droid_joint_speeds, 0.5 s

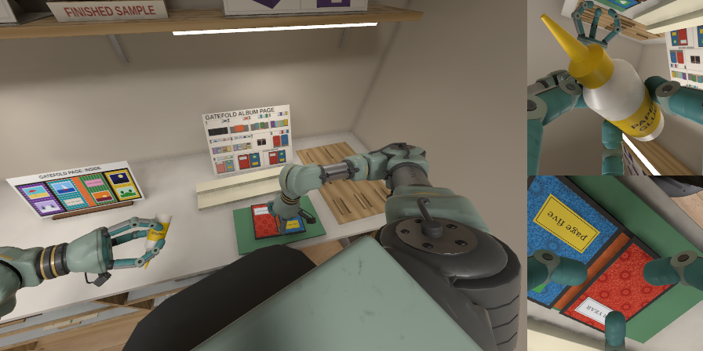R joints 52 60 -80 132 90 -95 18, 328 -241 81, 2 10 -99, 14 99 10, 48, tips 0 -32 133, 28 16 133, -28 16 132. L joints 19 46 -18 124 128 -79 -68, 371 106 266, 3 -93 -37, 70 28 -66, 35, tips 0 34 146, 18 -11 144, -17 -13 144. Torso joints 493. Base. Head -29 49. Camera 93 -38 686, 58 -32 -75, -48 -88 0

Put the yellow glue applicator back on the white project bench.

[0.00, 0.00, 0.00, 0.00, 0.00, 0.00, 0.00, 0.66, 0.000, 0.000, 0.000, 0.000, 0.000, 0.000, 0.000, 0.000, 0.000, 0.15, 0.15, -0.33, -0.10, 0.00, 0.25, 1.01, 0.86, 0.000, 0.000, 0.000, 0.000, 0.000, 0.000, 0.000, 0.000, 0.000, 0.000, 0.000, 0.000, 0.000, 0.00, 0.00]
